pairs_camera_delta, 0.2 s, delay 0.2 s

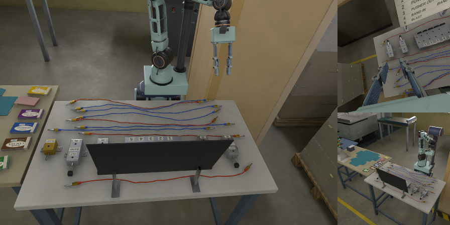R 243 -190 1011, 7 97 25, -100 8 -4, 40. Base. Camera 1809, 9 -73 -68

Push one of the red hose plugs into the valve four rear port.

position x=+21 y=+28 z=-50 rotation rx=+5.6 ry=+36.8 rz=+1.1 | base forward=+0 left=+0 turn_left=+0.0
